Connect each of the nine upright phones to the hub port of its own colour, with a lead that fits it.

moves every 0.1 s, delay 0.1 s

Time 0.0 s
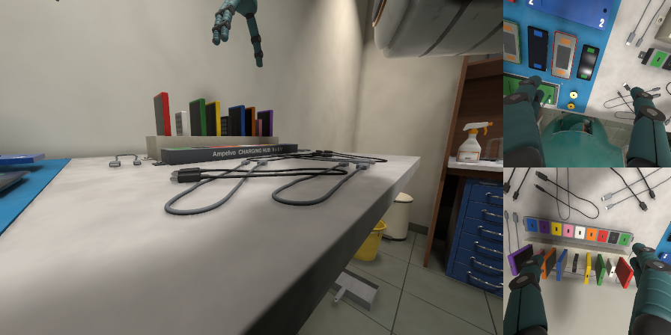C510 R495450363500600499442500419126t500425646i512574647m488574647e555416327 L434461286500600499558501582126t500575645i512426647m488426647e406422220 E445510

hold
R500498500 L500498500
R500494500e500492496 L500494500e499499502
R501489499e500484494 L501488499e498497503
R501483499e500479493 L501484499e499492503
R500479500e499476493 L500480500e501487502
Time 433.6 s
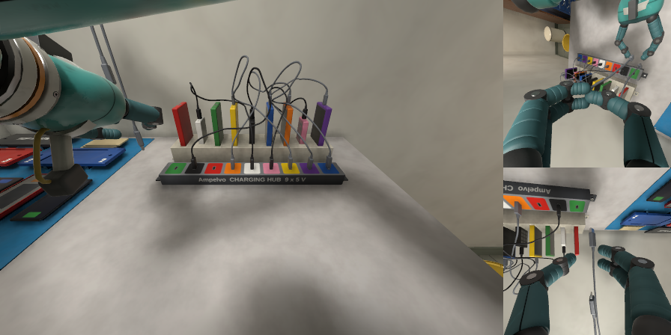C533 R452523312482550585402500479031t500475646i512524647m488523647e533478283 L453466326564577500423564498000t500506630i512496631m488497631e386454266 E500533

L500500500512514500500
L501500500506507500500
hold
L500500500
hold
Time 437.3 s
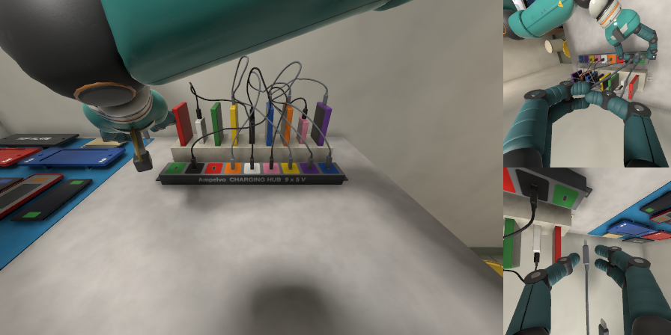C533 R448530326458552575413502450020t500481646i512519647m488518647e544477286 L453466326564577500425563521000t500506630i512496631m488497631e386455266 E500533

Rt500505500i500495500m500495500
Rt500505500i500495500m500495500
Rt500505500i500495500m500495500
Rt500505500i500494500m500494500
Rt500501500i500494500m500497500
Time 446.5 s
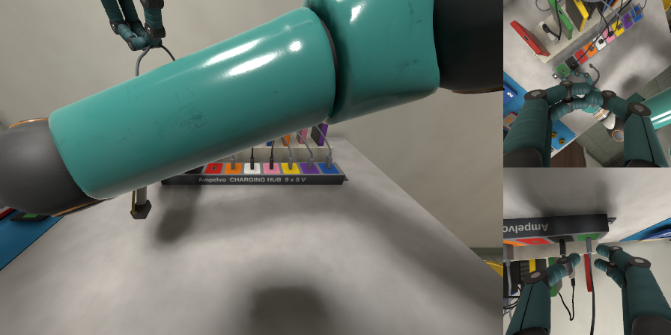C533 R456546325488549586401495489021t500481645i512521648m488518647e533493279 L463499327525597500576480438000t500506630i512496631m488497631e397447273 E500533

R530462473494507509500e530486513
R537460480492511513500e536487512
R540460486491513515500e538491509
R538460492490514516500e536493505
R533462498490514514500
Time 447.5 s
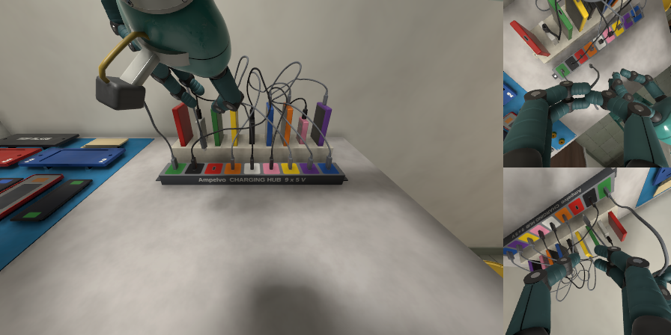C533 R482514315493565576411462524020t500481645i512518647m488518647e559484285 L463499327525597500576480438000t500506630i512496631m488497631e397447273 E500533

hold
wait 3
R496505499500504500500t500494501i500505500m500506500
R490510499499510499500
R483518499499517498500t500495500e457505496
R478524500500523497500e445499493
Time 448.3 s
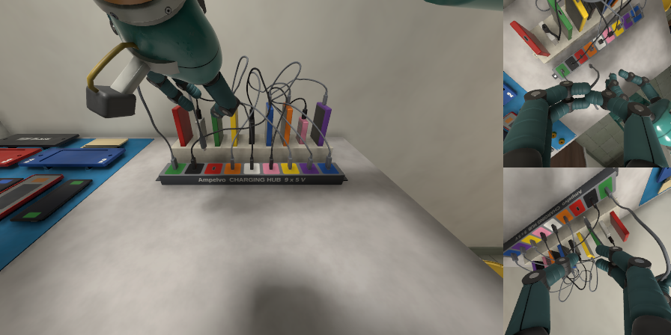C533 R480517314499565576412463530028t500477646i512522647m488522647e554486285 L463499327525597500576480438000t500506630i512496631m488497631e396447273 E500533

R479530505501525497500e444494489
R485530512502523497500e451492487
R495525518501517498500e468493490
R503519521501510499500e486499495
R506511520
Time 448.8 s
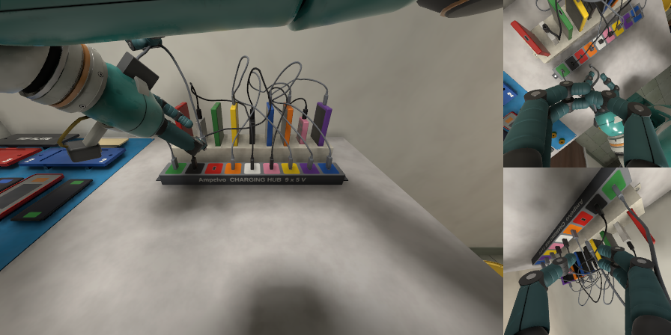C533 R473531319532563571429467562032t500475645i512523647m488524647e529483280 L463499327525597500576480438000t500506630i512496631m488497631e397447273 E500533

R506506514500501500500
R504502508
hold
R500500500
hold
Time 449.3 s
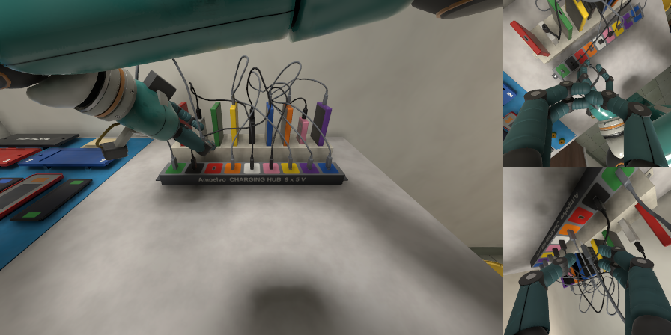C533 R475534325535562570431466564032t500475645i512523647m488524647e529484280 L463499327525597500576480438000t500506630i512496631m488497631e397447273 E500533

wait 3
R499500501t500505500i500494500m500495500
R499499501
R499499501i500494500m500495500
Rt500505500i500494500m500495500
Ri500494500m500495500
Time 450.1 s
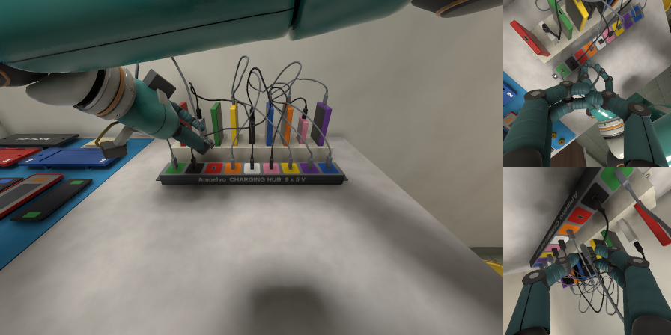C533 R475533325535562570431466564022t500479645i512518647m488519647e528484280 L463499327525597500576480438000t500506630i512496631m488497631e397447273 E500533

Rt500504500i500494500m500495500
Rt500504501i500494500m500495500
Rt500504501i500494500m500495500
Rt500505500i500494500m500494500
Rt500506500i500494500m500494500
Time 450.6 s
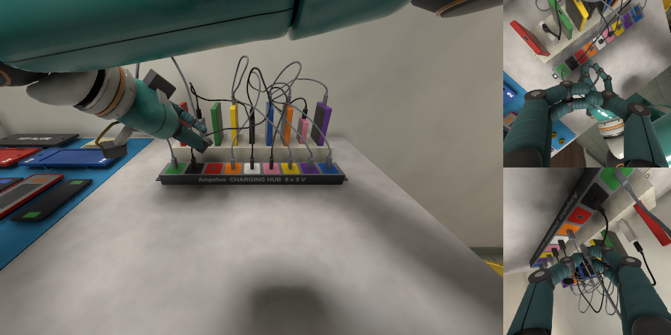C533 R475533325535562570431466564008t500486646i512510647m488512647e528484280 L463499327525597500576480438000t500506630i512496631m488497631e397447273 E500533

Rt500506499i500496499m500494499
Rt500507497i500493497m500495498
Rt500520490i500483492m500486494
Rt500530482i500474486m500478488
Rt500532479i500472484m500478487
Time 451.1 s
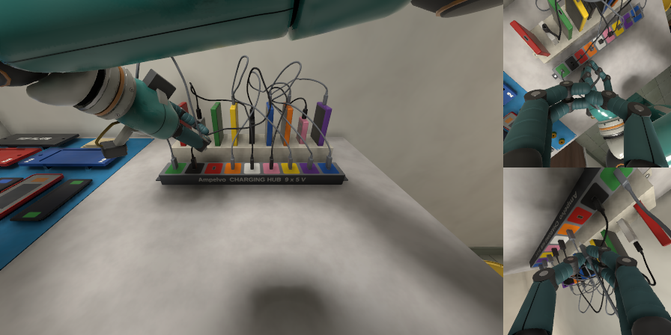C533 R475533325535562570431466564000t500491645i512507647m488504645e528484280 L463499327525597500576480438000t500506630i512496631m488497631e397447273 E500533

Rt500526483i500475486m500485491
Rt500525484i500474486m500487493
hold
Rt500526484
hold
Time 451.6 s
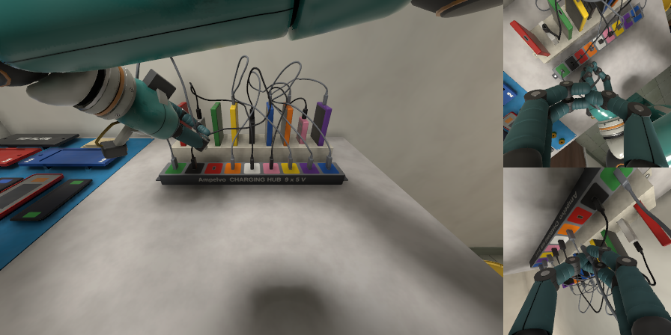C533 R475533325535562570431466564000t500493644i512507648m488499643e528484280 L463499327525597500576480438000t500506630i512496631m488497631e397447273 E500533

Rt500527482i500472484m500485491
Lt500497497i500502498m500501498
Rt500528481 Lt500505499i500494499m500493499
Ri500471484m500484491 Lt500511500i500489500m500488500
Ri500471483 Lt500511501i500488501m500487501
Lm500492501
hold
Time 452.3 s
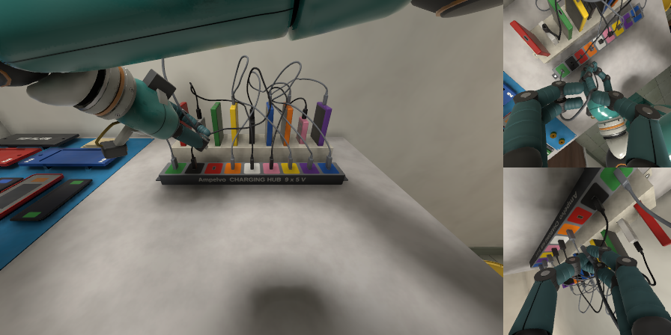C533 R475533325535562570431466564000t500494644i512507648m488498643e528484280 L463499327525597500576480438013t500516629i512486630m488486630e397447273 E500533

Li500499500
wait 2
L499499500
L494495500500501500500
R500499501 L488489500501503500500
R500496504499498501500 L483483499503511500500
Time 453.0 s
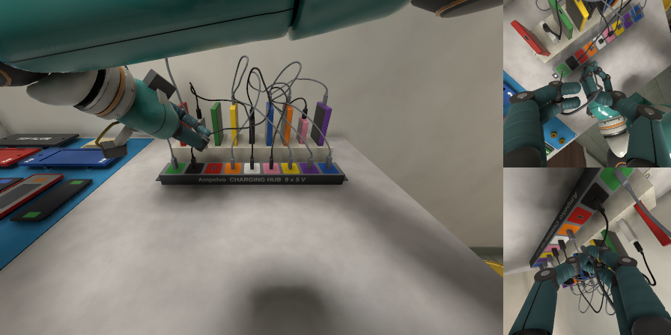C533 R475533325535562570431466564000t500494644i512507648m488498643e528484280 L462498327525597500576480438017t500517630i512484631m488484631e396446272 E500533

R501492508498496503500 L481481498505521500500
R503487515496493505500 L483483498508531500500
R504481522495491506500 L486486498511538500500m500502498e493498494
R505476528494488507500 L487486498512541501500m500504497e494497494
R504473531493486509500 L488485496512541501500m500506495e495498495
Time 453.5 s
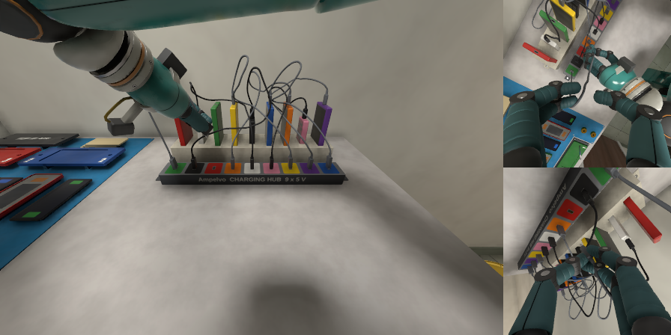C533 R476528331525568569428465559000t500494644i512507648m488498643e536480283 L454491326526597499542488410019t500517630i512484631m488480634e392446268 E500533

R505473533493485509500 L488488495511541501500e495500495
R504475535494486509500 L488493496511542501500m500501500e494502496
R504481536496489508500 L488493496511542501500e493502495
R503488535497491506500 L487493494511542501500m500499501e493502495
R502495529498494503500 L487490494512542500500
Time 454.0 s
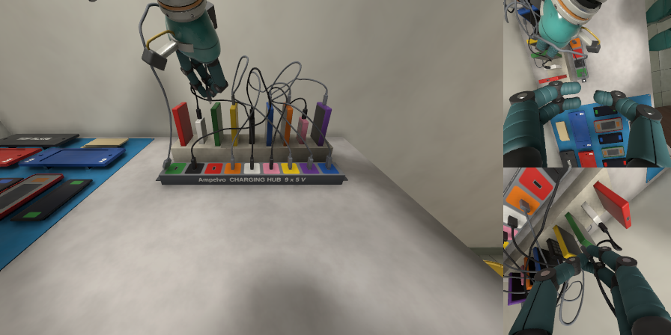C533 R477516349497577564421460545000t500494644i512507648m488498643e550473287 L447485324526597499467508406016t500517630i512484631m488485630e388446266 E500533

R501503522 L488491493512542500500
R500510513 L488493493512542501500
R500509507 L488493493512542501500
R500506503 L489492493511542501500
R500502501 L488492493511542501500e494499493
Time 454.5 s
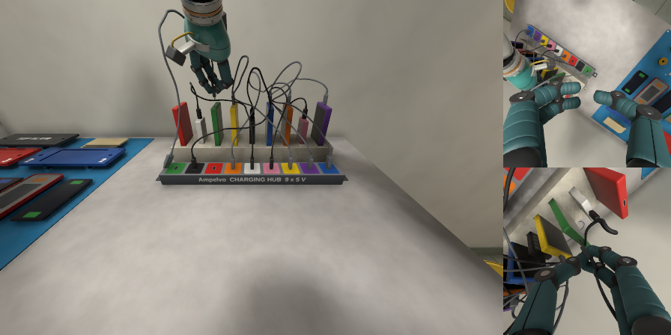C533 R478517360492578562419458542000t500494644i512507648m488498643e548473287 L441480321526597500412524460016t500517630i512484631m488484631e384447262 E500533

L488492493512542500500e494497493
L488492493511541500500
L489493493511540501500
L490494493510537501500
L492495495508528500500
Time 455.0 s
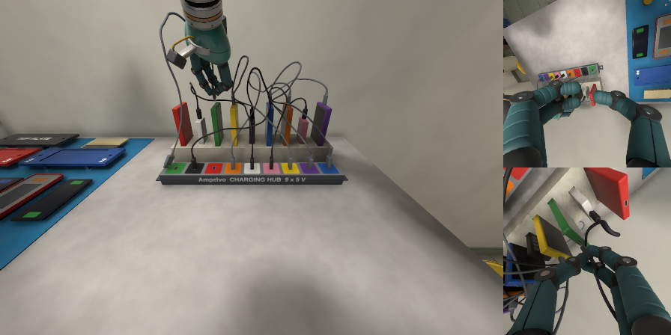C533 R477517360492578562419458542000t500494644i512507648m488498643e548474287 L434476317526597500410524537016t500517630i512484631m488484631e381448259 E500533

L494496497505519500500
L497498498503510500500
hold
L501500500
hold
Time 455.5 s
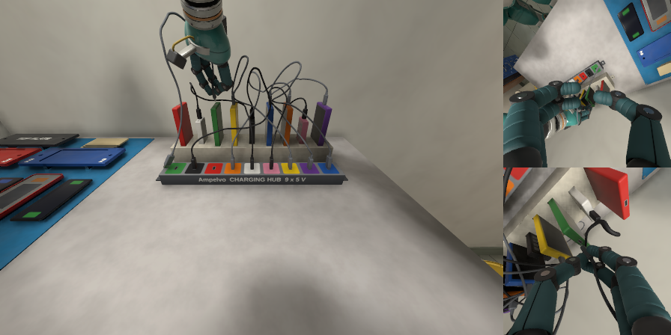C533 R477517360492578562419458542000t500494644i512507648m488498643e548474287 L431474315527596500426520564016t500517630i512484631m488484631e379448257 E500533

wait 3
Lt500502502i500498502m500498502
Lt500514512i500486511m500486511
Lt500532518i500465518m500465518
Lt500547513i500453513m500453513
Lt500541504i500459504m500458504
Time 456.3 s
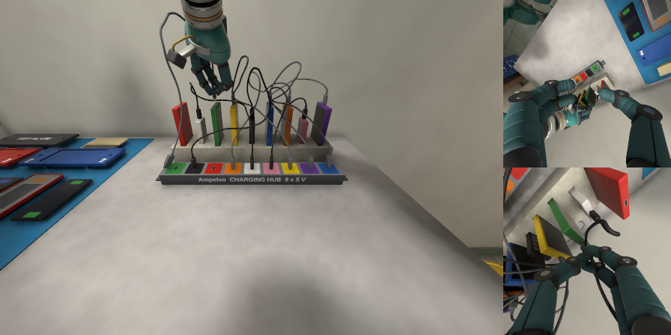C533 R477517360492578562419458542000t500494644i512507648m488498643e548474287 L432474315526596500426520564046t500532642i512469643m488469643e379448258 E500533

Lt500527498i500476498
Li500488498m500489498
Li500495499m500496499
hold
Lt500502498i500500499m500500499
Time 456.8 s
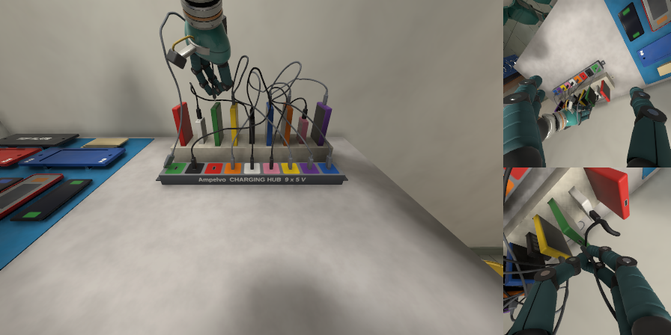C533 R477517360492578562419458542000t500494644i512507648m488498643e548474287 L432474315526596500426520564126t500575646i512426647m488427647e379448258 E500533

Lt500489504i500510503m500510503
Lt500488504
Lt500488504i500510503m500510503
Lt500487504i500510503m500510503
Lt500487503i500510502m500510502
